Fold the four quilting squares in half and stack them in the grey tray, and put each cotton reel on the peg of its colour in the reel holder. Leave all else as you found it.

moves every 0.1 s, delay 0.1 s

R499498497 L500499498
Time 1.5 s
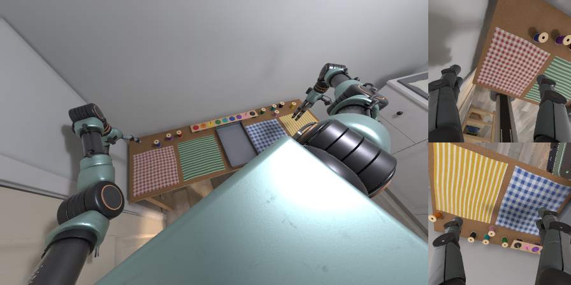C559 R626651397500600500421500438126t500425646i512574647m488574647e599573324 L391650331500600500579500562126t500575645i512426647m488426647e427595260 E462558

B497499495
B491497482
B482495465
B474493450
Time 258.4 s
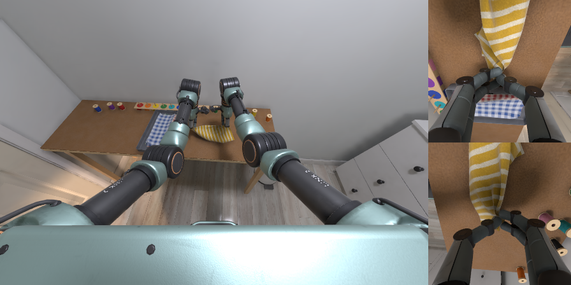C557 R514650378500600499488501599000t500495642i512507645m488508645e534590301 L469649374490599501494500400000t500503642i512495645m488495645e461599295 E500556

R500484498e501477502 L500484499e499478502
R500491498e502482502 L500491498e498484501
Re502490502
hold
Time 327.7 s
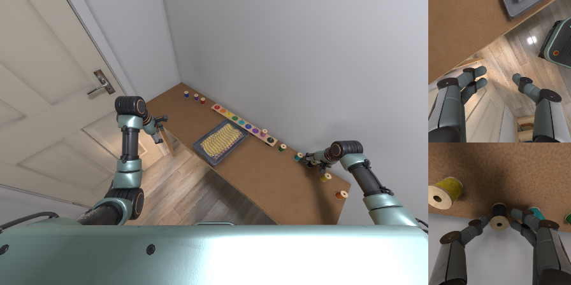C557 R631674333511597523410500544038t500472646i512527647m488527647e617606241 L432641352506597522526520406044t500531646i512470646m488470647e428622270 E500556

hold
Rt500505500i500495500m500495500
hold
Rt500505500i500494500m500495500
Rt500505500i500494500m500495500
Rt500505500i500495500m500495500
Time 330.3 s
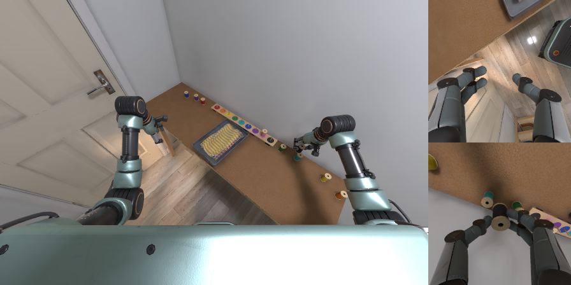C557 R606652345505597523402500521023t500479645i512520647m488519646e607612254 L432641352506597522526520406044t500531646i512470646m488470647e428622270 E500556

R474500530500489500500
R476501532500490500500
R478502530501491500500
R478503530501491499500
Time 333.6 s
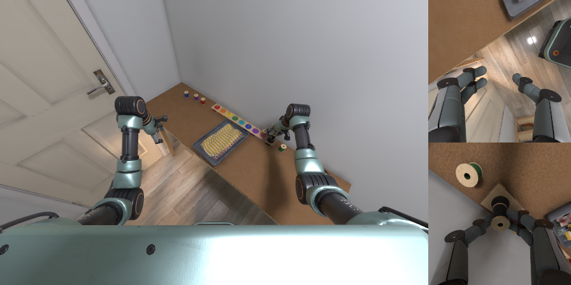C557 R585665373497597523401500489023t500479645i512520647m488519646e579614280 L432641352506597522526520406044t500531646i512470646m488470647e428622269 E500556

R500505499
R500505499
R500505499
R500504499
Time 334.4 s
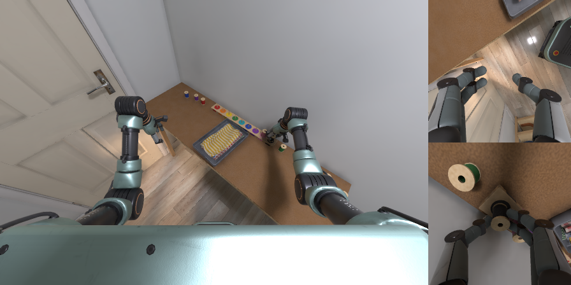C557 R585670373497597523401500489023t500479645i512520646m488519646e578615280 L433641352506597522526520406044t500531646i512470646m488470647e428622270 E500556

R500499499t500510497i500492498m500494499
hold
hold
hold
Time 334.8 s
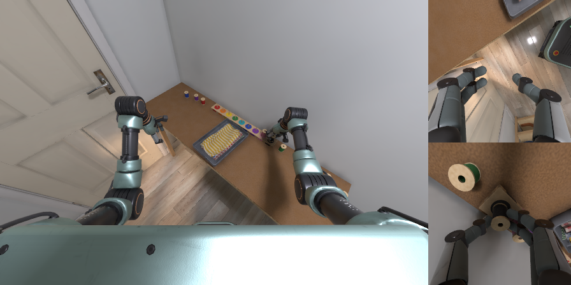C557 R585670373497597523401500489023t500479645i512520647m488519646e578615280 L432641352506597522526520406044t500531646i512470646m488470647e428622269 E500556

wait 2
Rt500505499i500495499m500497499
Rt500501500i500499500m500499500
Rt500499500i500501500m500501500
Rt500498500i500503500m500503500
Rt500496500i500504500m500504500
Rt500494500i500506500m500507500
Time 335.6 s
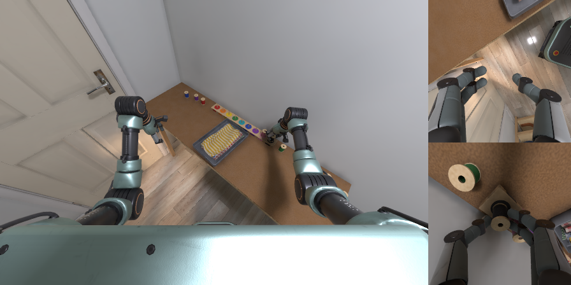C557 R585670373497597523401500489027t500477646i512522647m488521647e578615280 L433641352506597522526520406044t500531646i512470646m488470647e428622269 E500556

Rm500505500
Ri500503500
hold
hold
R500496499
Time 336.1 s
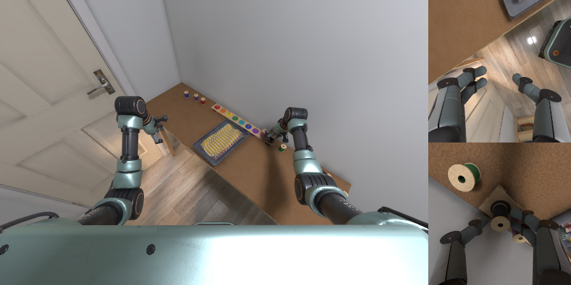C557 R585670373497597523401500489038t500472646i512527647m488527647e578615280 L432641352506597522526520406044t500531646i512470646m488470647e428622269 E500556

R500491499
R500486499
R500483499
R500483498500501500500
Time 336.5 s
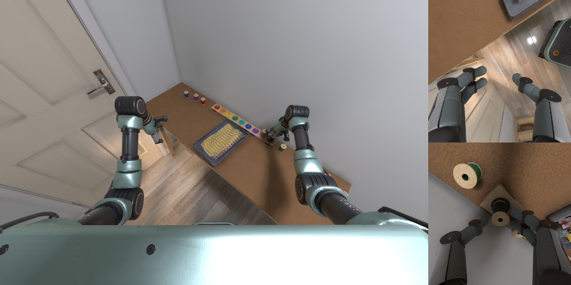C557 R585665373497597523401500489038t500472646i512527647m488527647e579614280 L432641352506597522526520406044t500531646i512470646m488470647e428622269 E500556

R500485497500503500500
R503488492501507500500
R507490484501510500500
R511492475501512500500
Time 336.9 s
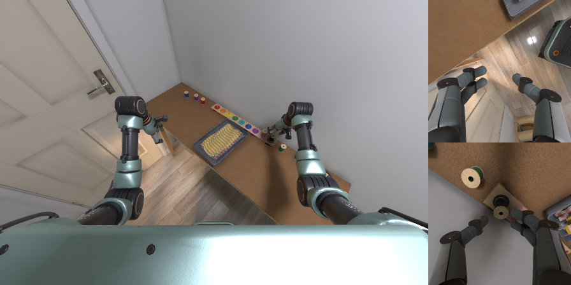C557 R586660370499597524400500496038t500472646i512527647m488527647e580615278 L433641352506597522526520406044t500531646i512470646m488470647e428622269 E500556

R514493469501514500500
R517495465501515500500
R518496466501515500500
R517497467501516500500
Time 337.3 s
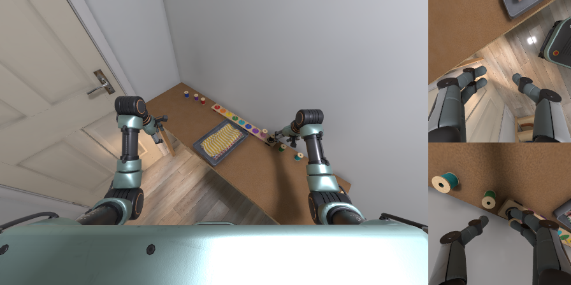C557 R592658357505597525401500517038t500472646i512527647m488527647e587619267 L432641352506597522526520406044t500531646i512470646m488470647e428622269 E500556

R517497468500517500500
R517497468499517500500
R518498469500518500500
R521498469500519500500
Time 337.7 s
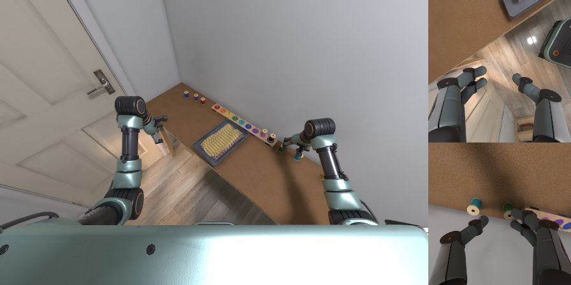C557 R600657344511596524409500542038t500472646i512527647m488527647e597619254 L432641352506597522526520406044t500531646i512470646m488470647e428622270 E500556

R523498471500518500500
R525499474500518501500
R527502476500518501500
R527503478500518500500
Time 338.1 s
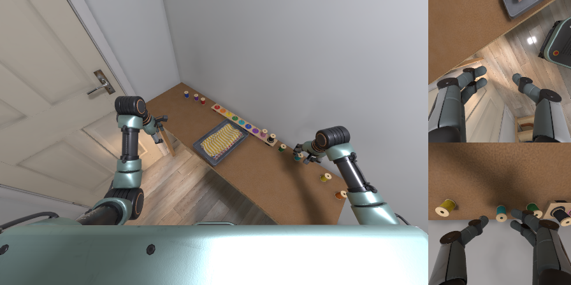C557 R611657332517596520424500565038t500472646i512527647m488527647e611611243 L432641352506597522526520406044t500531646i512470646m488470647e428622270 E500556

R527504479499517500500
R527504480499517500500
R526505481500517500500
R525505482500515500500
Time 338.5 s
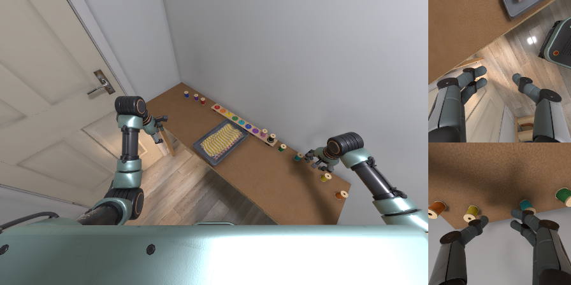C557 R623659324521597514444500583038t500472646i512527647m488527647e622601237 L432641352506597522526520406044t500531646i512470646m488470647e428622270 E500556

R523505485500513500500
R521506487500512500500
R519507489500511500500
R517507490500510500500
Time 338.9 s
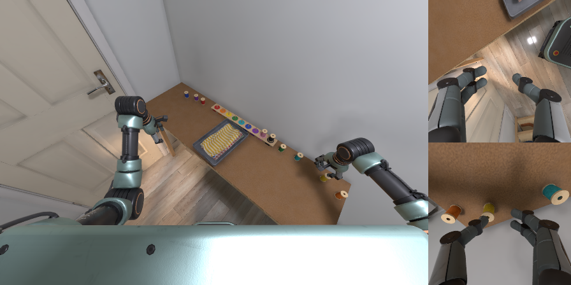C557 R633663318524597510461500592038t500472646i512527647m488527647e628592234 L432641353506597522526520406044t500531646i512470646m488470647e428622270 E500556

R515507492500509499500
R513506493500507499500
R510504495500506500500
R507503496500504500500
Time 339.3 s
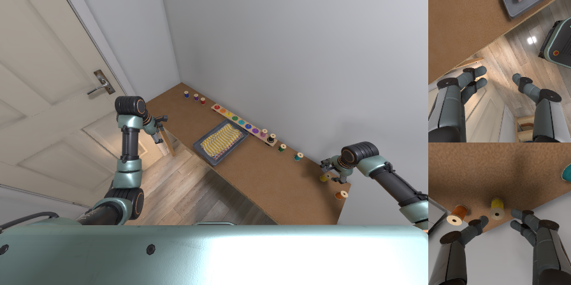C557 R640666315525597507473500596038t500472646i512527647m488527647e629590233 L432641353506597522526520406044t500531646i512470646m488470647e428622270 E500556

hold
R500499498
hold
hold
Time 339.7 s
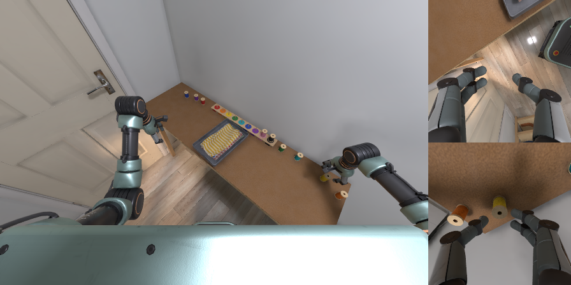C557 R641667314525597506476500597038t500472646i512527647m488527647e629590233 L432641353506597522526520406044t500531646i512470646m488470647e428622270 E500556

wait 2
R499502499
R498507499
R498510499
R498512499
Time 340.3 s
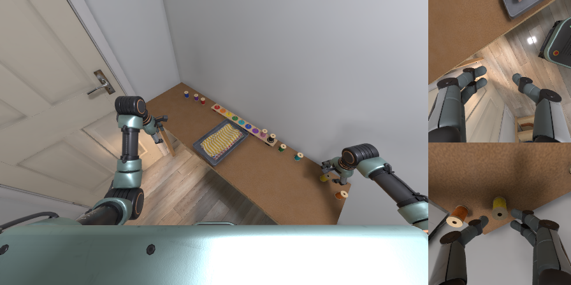C557 R641669314525597506476500597038t500472646i512527647m488527647e628592233 L432641353506597522526520406044t500531646i512470646m488470647e428622270 E500556

R499511498
R499508499
R499504499
hold
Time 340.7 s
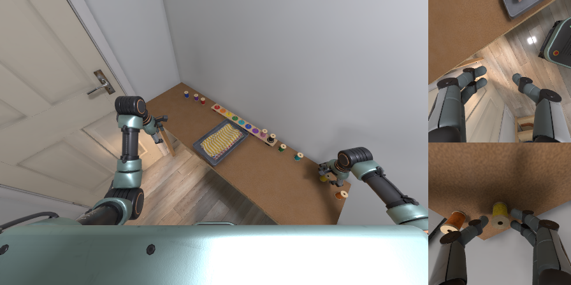C557 R641674314525597506476500597038t500472646i512527647m488527647e624597233 L432641353506597522526520406044t500531646i512470646m488470647e428622270 E500556

hold
hold
Rt500506500i500494500m500495500
hold
Rt500506500i500494500m500495500
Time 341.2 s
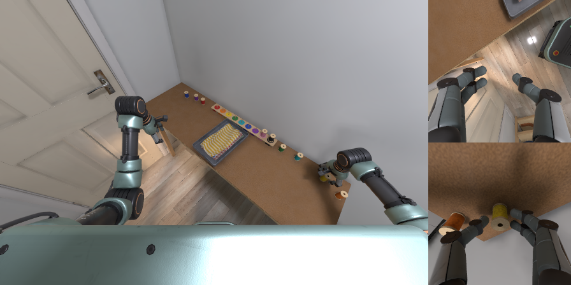C557 R641674314525597506476500597033t500474646i512525647m488525647e624598233 L432641353506597522526520406044t500531646i512470646m488470647e428622270 E500556

Rt500506500i500494500m500495500
Rt500506500i500494500m500495500
Rt500501500i500499500m500495500
Rt500504498i500497498m500498499
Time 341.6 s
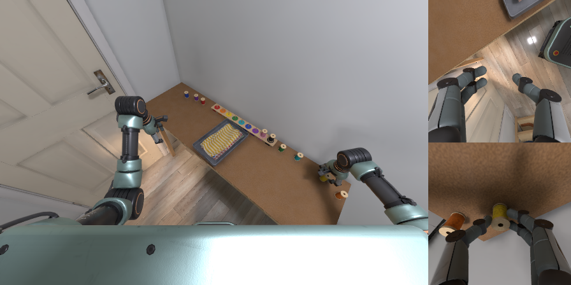C557 R641674314525597506476500597024t500479647i512520648m488520647e624598233 L432641353506597522526520406044t500531646i512470646m488470647e428622270 E500556

Rt500508497i500494498m500496498
Rt500512495i500492497m500494497
Rt500509497i500493498m500494498
R499495499
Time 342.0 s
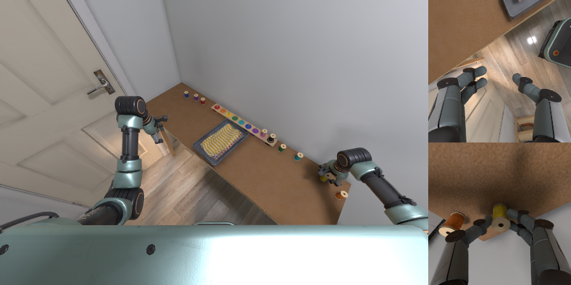C557 R641674314525597506476500597022t500481645i512520647m488520646e624597233 L432641353506597522526520406044t500531646i512470646m488470647e428622270 E500556

R500490499
R500484499
R499481499
R499480499
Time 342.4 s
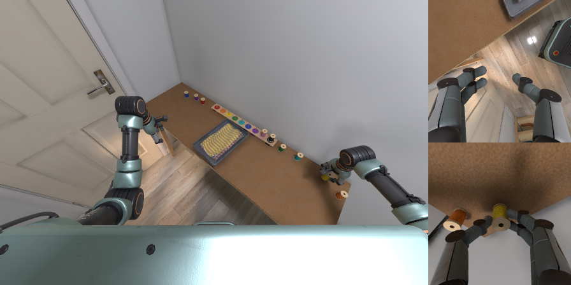C557 R641670314525597506476500597022t500480645i512520647m488520646e626594233 L432641353506597522526520406044t500531646i512470646m488470647e428622270 E500556

R498479499500499500500
R495480501500497501500
R488481503500493501500
R479481508500490501500
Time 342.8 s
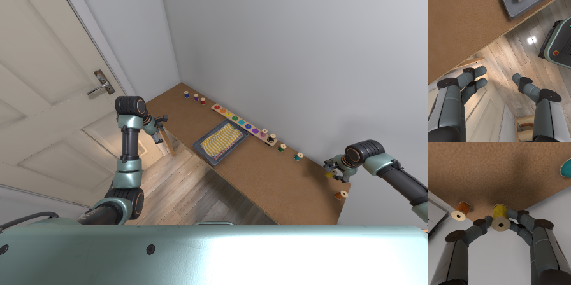C557 R640661315525597507472500596022t500480645i512520647m488520646e631585234 L432641353506597522526520406044t500531646i512470646m488470647e428622270 E500556

R471483511500489502500
R467485513500488502500
R465489513499488501500
R465492514500486500500
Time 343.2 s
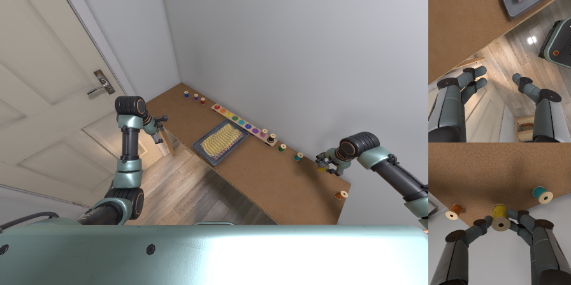C557 R627655320521597511456500590022t500480645i512520647m488520646e631587235 L432641353506597522526520406044t500531646i512470646m488470647e428622270 E500556

R465493514500485500500
R463493514500484500500
R461494515500483500500
R461495515500483500500
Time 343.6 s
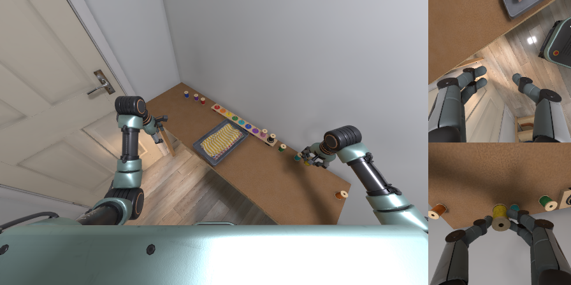C557 R611652326518597515437500577022t500480645i512520647m488520646e619603240 L432641352506597522526520406044t500531646i512470646m488470647e428622270 E500556

R459495516500483500500
R460495517500483500500
R459496518500483500500
R459497518500482499500
